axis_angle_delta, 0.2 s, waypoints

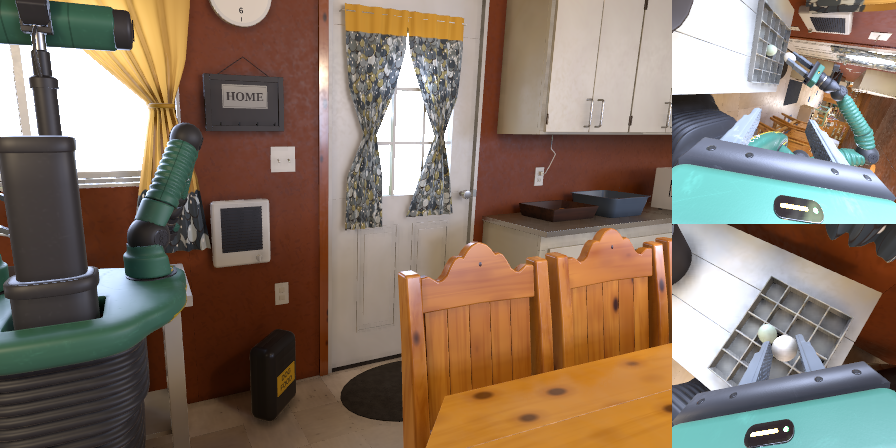R 509 -210 846, 36 34 -87, 69 -72 0, 40. L 371 142 1030, 0 -88 -47, 1 -47 88, 74. Base. Camera -1234 -184 1307, 90 -39 -20, -40 -92 0

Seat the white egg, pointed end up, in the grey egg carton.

right position: 0.0 0.0 0.0; rotation: 0.78 -0.38 0.50 0.6; gripper: 3.7
left position: 0.1 0.1 0.2; rotation: -0.65 -0.76 0.09 0.1
base: 0.0 0.0 0.0
